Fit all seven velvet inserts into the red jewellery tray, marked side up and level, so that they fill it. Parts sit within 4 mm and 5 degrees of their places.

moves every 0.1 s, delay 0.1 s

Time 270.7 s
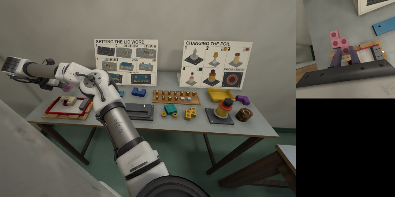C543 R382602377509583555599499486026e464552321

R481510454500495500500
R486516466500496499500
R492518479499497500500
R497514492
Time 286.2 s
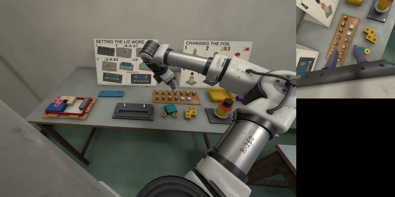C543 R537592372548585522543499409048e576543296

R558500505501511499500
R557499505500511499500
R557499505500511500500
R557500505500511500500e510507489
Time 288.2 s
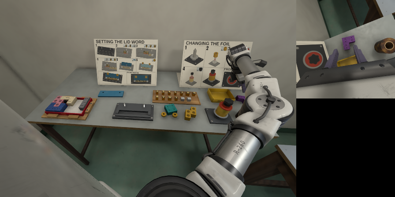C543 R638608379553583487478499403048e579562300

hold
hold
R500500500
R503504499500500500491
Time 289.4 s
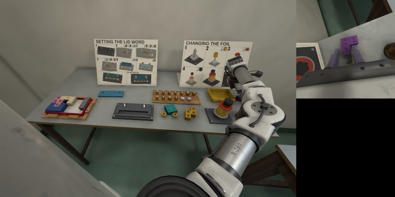C543 R643619378554583487478499402039e580568301

R500502500
hold
hold
hold
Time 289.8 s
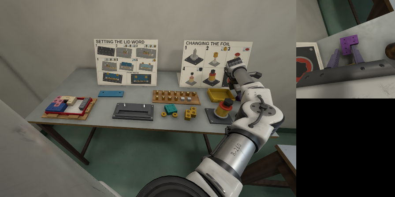C543 R643620378554583487478499402027e580568301

hold
hold
R500500500500500500496
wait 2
R500490500
R500478500
R499466500
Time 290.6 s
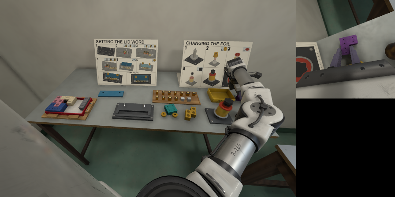C543 R643618378554583487478499402026e579566301

R498460500
R491452499500497500500
R482450499500493500500
R469459497500487500500
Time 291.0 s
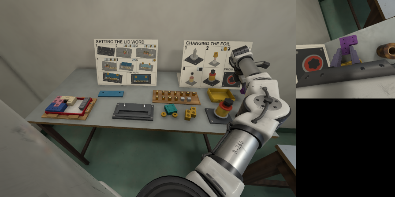C543 R640601378554583489481499402026e579556298

R457474496500483500500
R450489496499481500500
R448497496499480500500
R447501497499479501500
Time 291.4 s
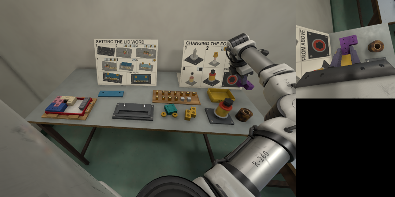C543 R623591377556583501505499400026e585548284

R447501496500479501500e510497476
R447501496500480501500
R447502497500480501500
R446501497500479501500
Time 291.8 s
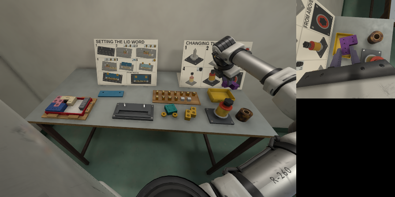C543 R602591376553583517533499406026e588547276

R446501496500479500500
R446501496500479500500
R446501497499480501500
R446500497499479501500
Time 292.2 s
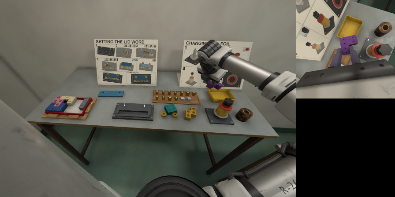C543 R580592374545583532559499419026e589546272

R446501496500479500500
R446501495500479500500
R446500496500480501500
R445500496500480501500
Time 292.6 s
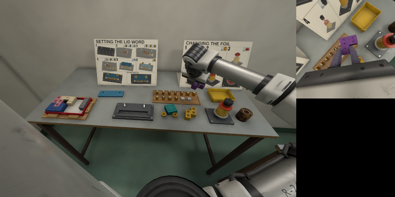C543 R558592373534584543580498440026e589546273

R445501495500479500500
R445500495499479500500
R446500495499480500500
R446500495500480501500
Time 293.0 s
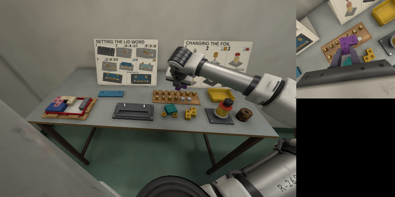C543 R536592371520584550594498465026e587546278

R446501494500479501500
R445500494500479500500
R445500494500480500500
R445500494500480500500
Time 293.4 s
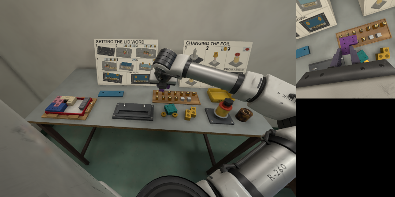C543 R513592369505584554600499493026e584547286

R446500493500479501500
R446500493500479500500
R445500493500480500500
R445501493500480500500
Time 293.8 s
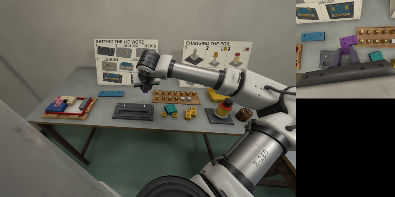C543 R491592367489584553598499522026e577548297

R446500493500479501500
R446500493500479501500e477509529
R446500493500480501500
R446500492500480500500
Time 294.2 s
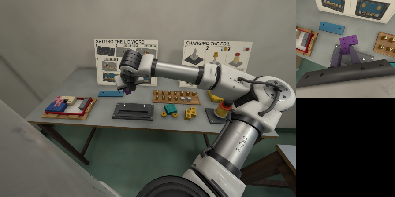C543 R469592364474584547587499549026e568550309

R446500492500479500500
R446499492500479500500
R446500492500480500500
R447500491500480501500
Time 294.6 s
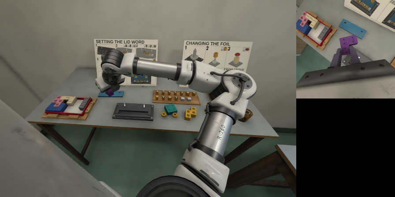C543 R447592361462585537570499572026e555552320

R447500491500480501500
R447500491500480500500
R446500491500479500500
R447500491500479501500
